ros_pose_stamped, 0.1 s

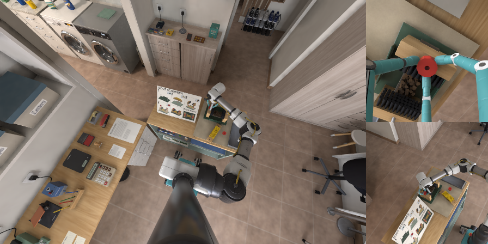R 647 -47 130, 1 0 -100, 100 -2 1, 30, tips 0 -21 199, 18 11 199, -19 10 199. Base. Camera 30 13 1186, 34 13 -93, 34 -94 0
pose: {position: {x: 0.6469, y: -0.0471, z: 0.1298}, orientation: {x: 0.713, y: 0.701, z: 0.002, w: 0.002}}
gripper: {position: 0.0299}
thumb: {thumb_x: 0.0000, thumb_y: -0.0209, thumb_z: 0.1987}
index: {index_x: 0.0182, index_y: 0.0112, index_z: 0.1989}
middle: {middle_x: -0.0194, middle_y: 0.0101, middle_z: 0.1989}
base: {forward: 0.0000, left: 0.0000, turn_left: 0.000}

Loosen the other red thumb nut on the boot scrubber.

pose: {position: {x: 0.6476, y: -0.0471, z: 0.1306}, orientation: {x: 0.434, y: 0.901, z: 0.002, w: 0.003}}
gripper: {position: 0.0147}
thumb: {thumb_x: 0.0000, thumb_y: -0.0029, thumb_z: 0.1932}
index: {index_x: -0.0033, index_y: -0.0038, index_z: 0.1904}
middle: {middle_x: 0.0041, middle_y: 0.0001, middle_z: 0.1904}
base: {forward: 0.0000, left: 0.0002, turn_left: 0.000}
